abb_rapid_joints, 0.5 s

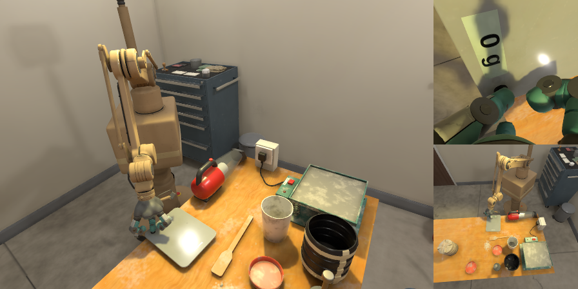R joints 88 70 159 0 69 0, 49 -638 35, 1 -35 -93, 3 -93 35, 26, tips 0 -1 114, 30 17 96, -30 17 96. Torso joints 191. Camera 234 -1249 721, 10 85 -52, 99 -16 -7
MoveAbsJ [88.2,69.6,159.2,-0.3,69.2,-0.3], vmax, fine, tool0;
g_MoveTo 26.2;
Set_thumb [0.0,-0.7,113.6];
Set_index [30.2,17.4,96.0];
Set_middle [-30.2,17.4,96.0];
Set_torso [190.6];

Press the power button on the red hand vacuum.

MoveAbsJ [82.9,56.2,159.3,0.1,69.9,-1.9], vmax, fine, tool0;
g_MoveTo 28.1;
Set_thumb [0.0,-3.6,115.9];
Set_index [30.6,17.1,96.6];
Set_middle [-30.6,17.1,96.6];
